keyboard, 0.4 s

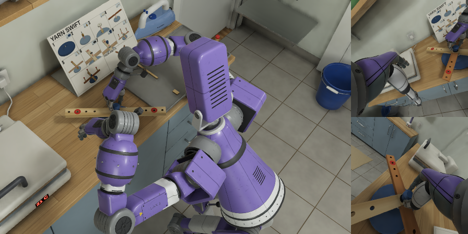R -143 1333 1047, 1 100 1, -61 1 -79, 16, tips 15 25 124, 15 68 125, 7 44 68, -10 40 60. L -156 1129 740, 0 100 0, 87 0 -50, 96, tips 15 12 123, 21 -106 124, 4 -106 125, -13 -107 122. Base. Camera 1465, 6 80 60, 100 -8 0

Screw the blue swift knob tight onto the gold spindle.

R> e39 x15 middle 0 0 -2 ring 0 1 -2
